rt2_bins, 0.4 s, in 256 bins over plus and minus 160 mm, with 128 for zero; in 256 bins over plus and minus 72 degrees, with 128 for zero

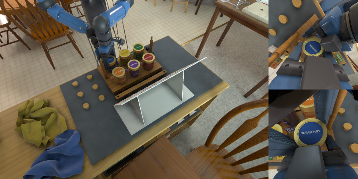R 372 -135 63, 79 5 -62, 6 -100 0, 73. L 373 -133 119, 1 0 -100, -66 75 0, 71. Base. Camera 974 -313 723, -48 26 -84, 53 85 -4

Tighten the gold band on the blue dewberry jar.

0 128 128 128 128 128 128 85 128 128 128 128 128 117 89 128 128 128
